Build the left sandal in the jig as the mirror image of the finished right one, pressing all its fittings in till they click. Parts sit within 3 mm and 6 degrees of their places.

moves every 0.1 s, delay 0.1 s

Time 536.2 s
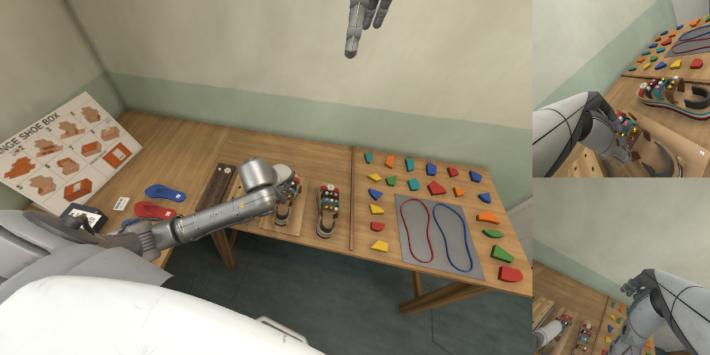C552 R534536351500600500542500591103t509490633i525612635m507613635r489613631e600502290 L515663363504600505438506422001t518462622i519439623m507452568r489453560e420634303 E524552

L504510497
L501508498
L500505499501500500500
hold
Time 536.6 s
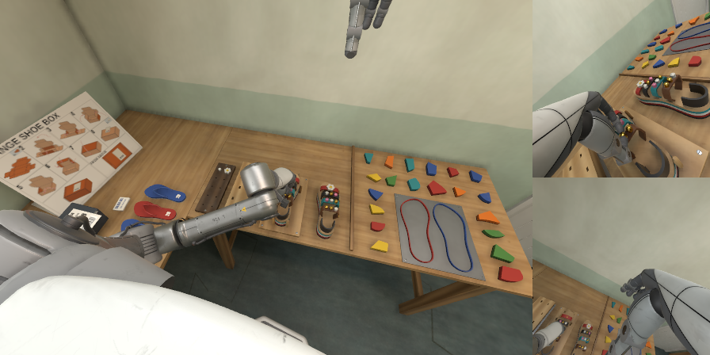C552 R534536351500600500542500591103t509490633i525612635m507613635r489613631e600502290 L516667363504600505438507422001t518462622i519439623m507452568r489453560e420635302 E524552

hold
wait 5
L500499499500501500500t500496499i500503499
Lt500501500i500501500
Li500499500
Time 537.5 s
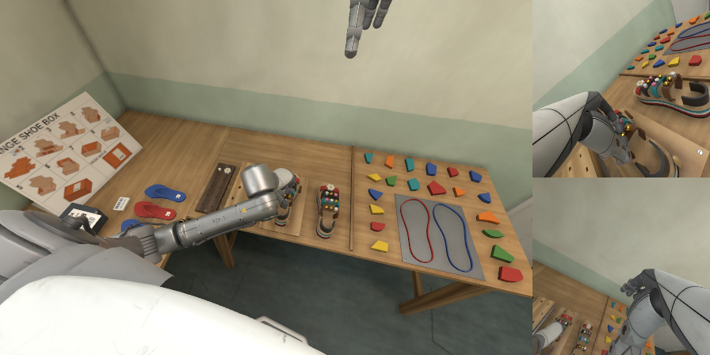C552 R534536351500600500542500591103t509490633i525612635m507613635r489613631e600502290 L516667363504600505437507422001t518462622i519439624m507452568r489453560e420635302 E524552

L500499498500501500500t500501500
Lt500501500i500499500
L500499499500501500500
L500499499t499505500i499495499m500500501
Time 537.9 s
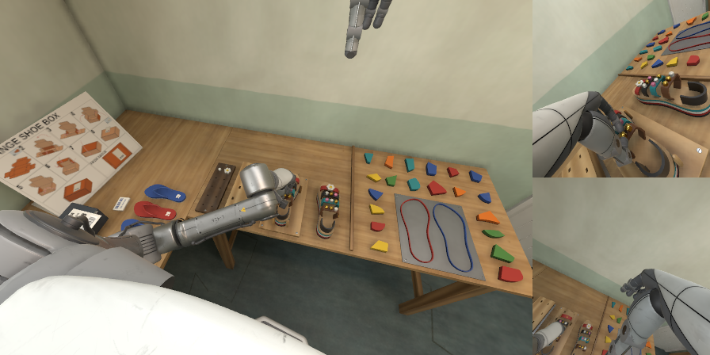C552 R534536351500600500542500591103t509490633i525612635m507613635r489613631e600502290 L516667362504600505436507423003t517464622i519437624m507452568r489453560e420634302 E524552

L500497499500501500500t499508500i499489499m500501506r500502505
L500489498
L498480500t499504500i499495500m500500506r500501506
L486479509t500501500m499500506r500501506
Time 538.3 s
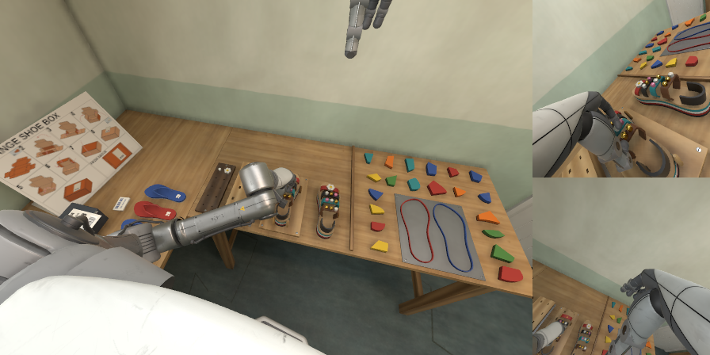C552 R534536351500600500542500591103t509490633i525612635m507613635r489613631e600502290 L515664362504600505436506424015t516471622i518427623m507453573r489455564e419633304 E524552

L473483519m499500506r500501505e478483515
L463490527r500502504
L458496530500499500500m500500502
L456499530
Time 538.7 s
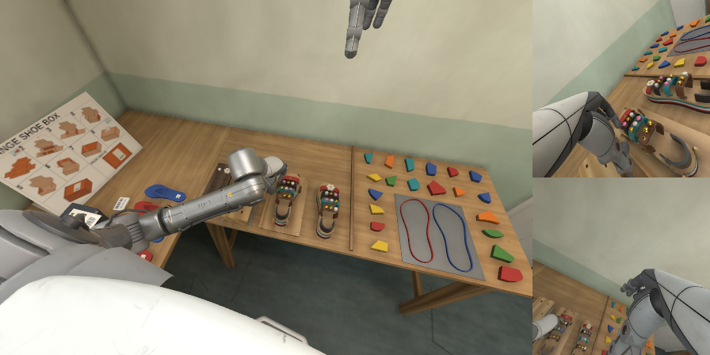C552 R534536351500600500542500591103t509490633i525612635m507613635r489613631e600502290 L504659372504600505436506424015t516471622i518427623m506453579r489456570e408626308 E524552

L456498530r500500501
L457498530m500500501
L457499530
L457499531500499500500
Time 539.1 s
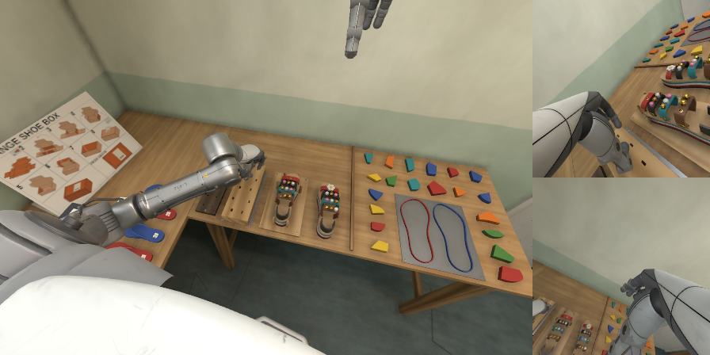C552 R534536351500600500542500591103t509490633i525612635m507613635r489613631e600502290 L485659385504600505436506423015t516471622i518427623m507453580r489457571e396617310 E524552

L457499531
L457498530501499500500
L456498530
L457500530
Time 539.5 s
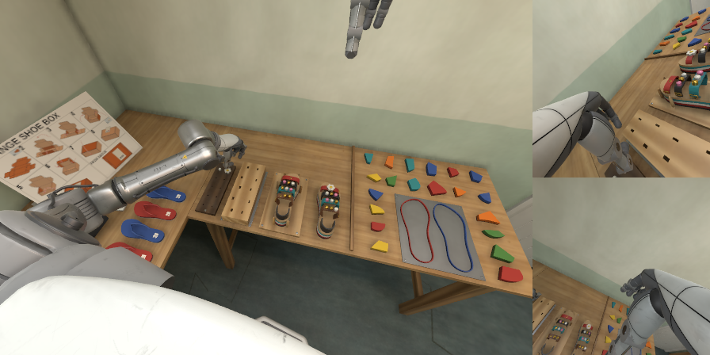C552 R534536351500600500542500591103t509490633i525612635m507613635r489613631e601502290 L467659398504600505437507423015t516471622i518427623m507453580r489457571e388608312 E524552

L459504529500499500500
L467517523
L477530516
L489538507
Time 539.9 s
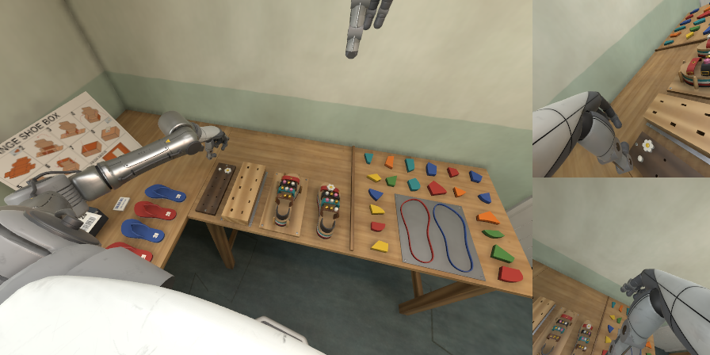C552 R535536351500600500542500591103t509490633i525612635m507613635r489613631e601502290 L452664410505600504438506422015t516471622i518427623m507453580r489457571e387604315 E524552

L497540501
L501535498
L501526498
L500513498
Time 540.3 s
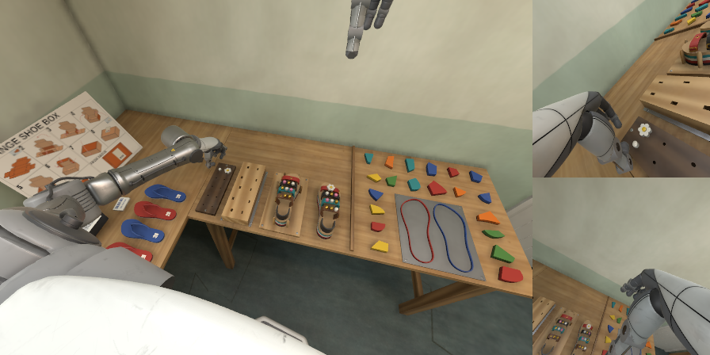C552 R535536351500600500542500591103t509490633i525612635m507613635r489613631e601502289 L450680412505600505438506422015t516471622i518427623m507453580r489457571e392609315 E524552

L501505498
hold
hold
hold
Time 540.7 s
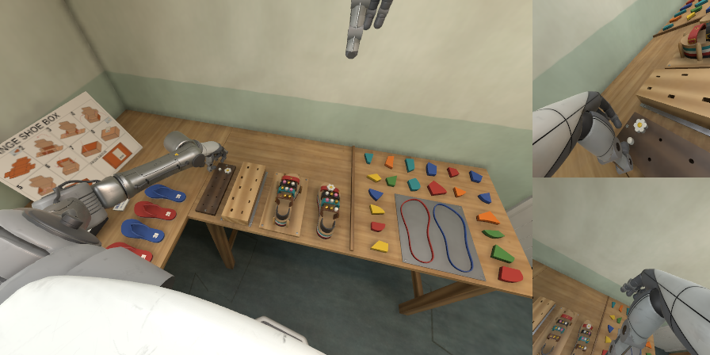C552 R535536351500600500542500591103t509490633i525612635m507613635r489613631e601502290 L450682412504600505438507422015t516471622i518427623m507453580r489457571e393610315 E524552

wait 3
L501498498
hold
hold
L500498499
L500503499t500497500i500503500
L501512499500499501500t501495500i501504500
L501517498i501505500
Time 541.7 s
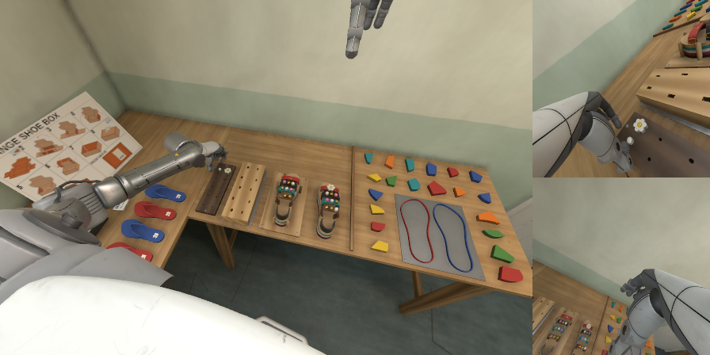C552 R535536351500600500542500591103t509490633i525612635m507613635r489613631e601502290 L450685412504600505438506422012t516469622i518429623m507453580r489457571e394611315 E524552

L501516498t501495500i501505500
L500511499t501495500i500504500
L501505499t501495500i500505500
Lt501496500i500505500
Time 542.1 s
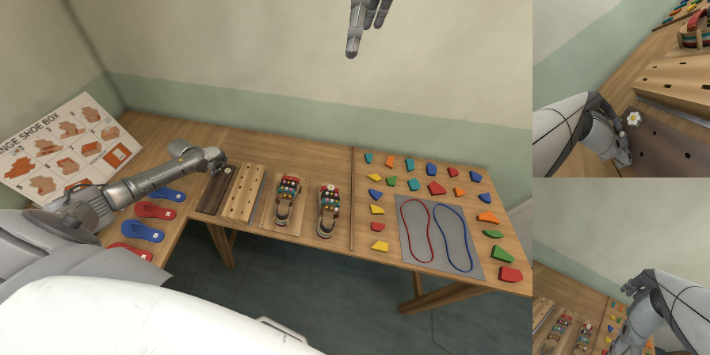C552 R535536351500600500542500591103t509490633i525612635m507613635r489613631e601502290 L450690412504600505438506422003t517463622i519434624m507453580r489457571e396613315 E524552

Lt500496500
Lt501496500i501505500
Lt500498499i500502499
Lt500496498i501505497m500500497r500500497
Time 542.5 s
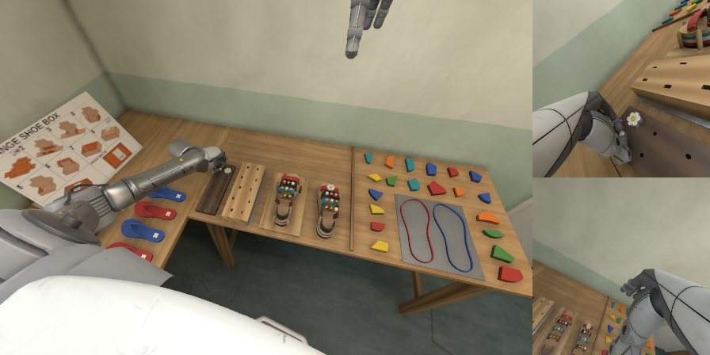C552 R535536351500600500542500591103t509490633i525612635m507613635r489613631e600502290 L450690412504600505438506422000t518461622i519436624m507453580r489457571e396613315 E524552

L500498497t500493497i501507496
L500493498t500493498m500500496r500500497
L501485499t500494498m500500497r500500497
L501478499t500494498i501506498m500500497r500500497
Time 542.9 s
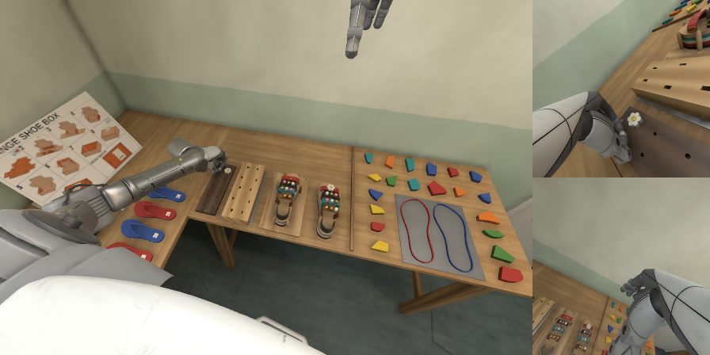C552 R535536351500600500542500591103t509490633i525612635m507613635r489613631e601502289 L450687412504600505438506422000t518460622i519437623m507453576r489457568e395613314 E524552

L500468498t500494498m500500497r500500497
L500457498t500493498m500500497r500500497
L503451496
L508450493t500493498i501507497m500500497r500499497
